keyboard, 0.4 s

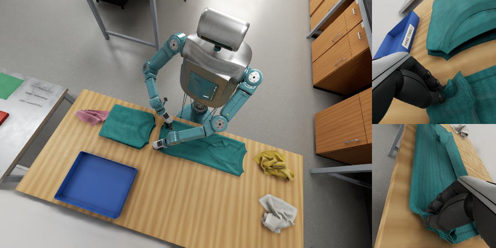R -53 1069 422, 0 100 -1, 69 0 -72, 2, tips 14 36 125, 22 52 126, 4 54 126. L -113 1054 230, 0 100 0, 97 0 24, 0, tips 14 -35 125, 21 -50 125, 4 -50 126. Base. Camera 1887, 7 93 36, 100 -7 0

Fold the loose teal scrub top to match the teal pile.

R> d2 s3 x2
